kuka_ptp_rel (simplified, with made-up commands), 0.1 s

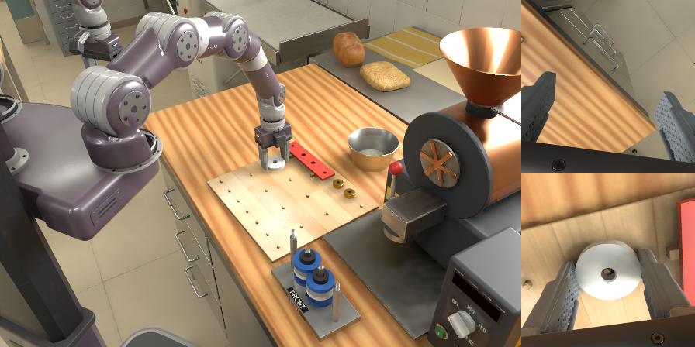R joints 8 72 22 56 0 30 117, 524 -258 26, -1 0 -100, 82 -58 -1, 57. L joints -18 4 24 121 0 32 18, 336 100 315, 0 0 -100, 0 100 0, 94. Torso joints 930. Base. Camera -425 -744 847, 68 38 -63, 44 -89 -7

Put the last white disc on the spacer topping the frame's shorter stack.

R: PTP_REL {A1 0.33, A2 -3.09, A3 0.90, A4 2.49, A5 0.01, A6 -0.31, A7 -0.33}
R: GRIP(47.0)
L: PTP_REL {A1 -0.04, A2 -0.03, A3 -0.01, A4 0.02, A5 -0.01, A6 0.01, A7 0.05}
